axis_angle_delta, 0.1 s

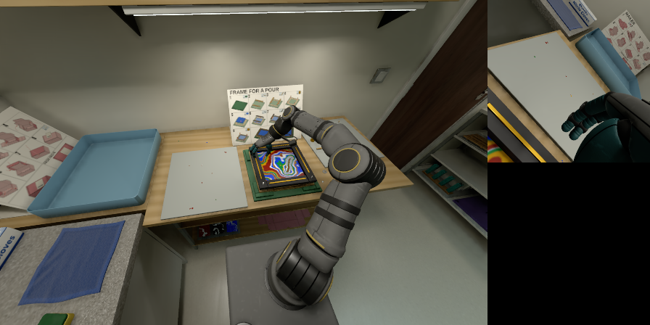R 510 -3 124, 5 2 -100, -1 100 2, 43, tips 13 11 104, 17 67 105, 4 67 106. Base. Head -9 49. Camera 17 151 652, 65 -10 -75, -15 -99 0

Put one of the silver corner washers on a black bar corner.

position: 0.0 -0.2 0.0; rotation: 0.98 0.15 -0.12 0.2; gripper: 4.4; thumb: 0.0 0.0 0.0; index: 0.0 0.0 0.0; middle: 0.0 0.0 0.0
base: 0.7 -3.3 0.1
head: 0.0 -0.1
